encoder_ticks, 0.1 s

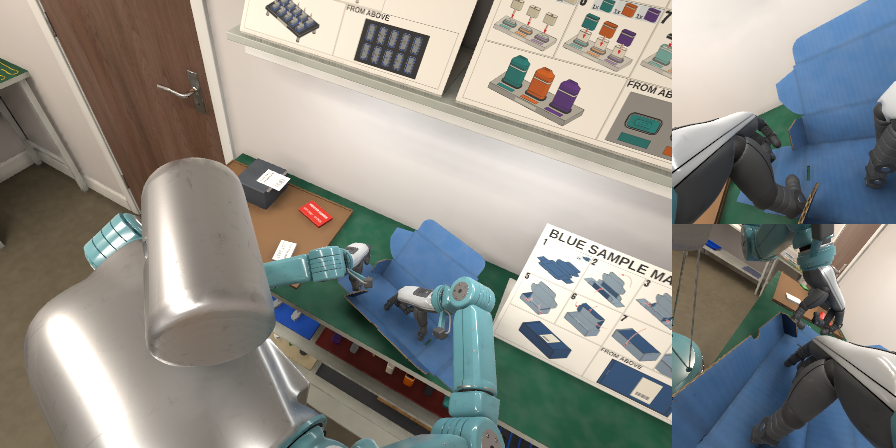R joints 58 23 -52 76 84 -79 -50, 490 -79 845, -15 1 -99, 2 100 1, 65, tips 15 -9 123, 16 99 126, 6 43 74. L joints 31 8 -43 111 -14 -96 73, 505 69 868, 20 -19 -96, -87 -48 -9, 31, tips 17 -15 107, 16 -78 107, 6 -44 74. Torso joints 292. Base. Camera 17 -292 1741, 48 46 -75, 72 -69 3
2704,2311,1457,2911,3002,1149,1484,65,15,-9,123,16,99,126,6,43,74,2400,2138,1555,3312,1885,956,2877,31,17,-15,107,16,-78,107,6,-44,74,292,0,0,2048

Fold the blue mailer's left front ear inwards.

2698,2307,1452,2894,3001,1148,1466,50,12,-7,123,18,92,127,6,43,74,2376,2181,1570,3347,1912,980,2854,31,16,-15,107,16,-78,107,6,-44,74,291,0,0,2048
